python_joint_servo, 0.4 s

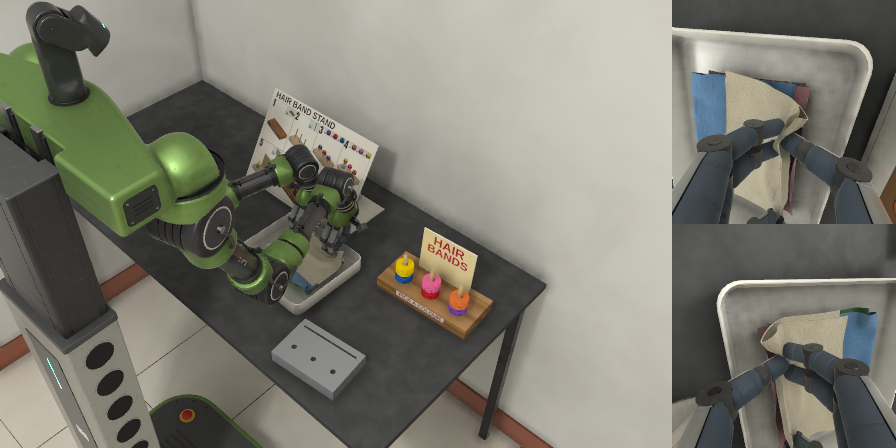R joints -13 23 78 -5 -81 -167, 583 -101 835, -34 1 -94, -94 0 34, 0, tips 0 -5 142, 12 7 145, -12 6 144. L joints -21 27 71 -7 -79 -159, 583 21 835, -34 1 -94, 94 -1 -34, 0, tips 0 4 142, 12 -8 145, -12 -8 145. Torso joints 635. Base. Camera -411 -1019 2214, 54 49 -69, 67 -74 0
right.servo_j([-0.231, 0.395, 1.360, -0.079, -1.409, -2.907])
right.gripper.move(0.000)
right.move_thumb(0.000, -0.005, 0.142)
right.move_index(0.012, 0.007, 0.145)
right.move_middle(-0.012, 0.006, 0.144)
left.servo_j([-0.374, 0.470, 1.243, -0.128, -1.384, -2.774])
left.gripper.move(0.000)
left.move_thumb(0.000, 0.004, 0.142)
left.move_index(0.012, -0.008, 0.145)
left.move_middle(-0.012, -0.008, 0.145)
torso.move(0.635)
base.move(0.000, 0.000, 0.000)

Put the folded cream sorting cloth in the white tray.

right.servo_j([-0.229, 0.405, 1.330, -0.079, -1.390, -2.907])
right.move_thumb(0.000, 0.006, 0.137)
right.move_index(0.012, -0.003, 0.140)
right.move_middle(-0.012, -0.003, 0.140)
left.servo_j([-0.371, 0.478, 1.218, -0.128, -1.365, -2.775])
left.move_thumb(0.000, -0.006, 0.136)
left.move_index(0.012, 0.002, 0.140)
left.move_middle(-0.012, 0.001, 0.140)
